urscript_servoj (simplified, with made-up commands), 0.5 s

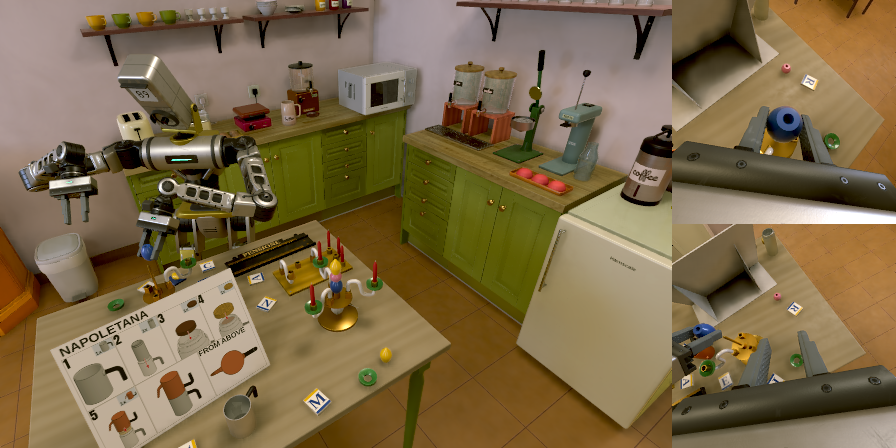R joints 83 59 -55 127 -110 87 49, 463 -196 342, 68 18 -71, 25 -97 0, 35. L joints 71 23 -66 113 -142 87 58, 509 5 241, 69 -24 -69, -32 -95 0, 38. Torso joints 417. Base. Camera 1395 589 914, -84 -2 -55, 0 100 -3
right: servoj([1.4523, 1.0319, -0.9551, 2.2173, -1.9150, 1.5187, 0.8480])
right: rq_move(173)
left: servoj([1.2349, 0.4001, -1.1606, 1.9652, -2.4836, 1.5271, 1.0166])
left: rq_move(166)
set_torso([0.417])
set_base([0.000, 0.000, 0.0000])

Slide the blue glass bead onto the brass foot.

right: servoj([1.4517, 1.0323, -0.9546, 2.2171, -1.9143, 1.5174, 0.8473])
left: servoj([1.2166, 0.3692, -1.1829, 1.9239, -2.5136, 1.4861, 1.0118])
left: rq_move(187)
set_base([0.000, 0.000, -0.0001])
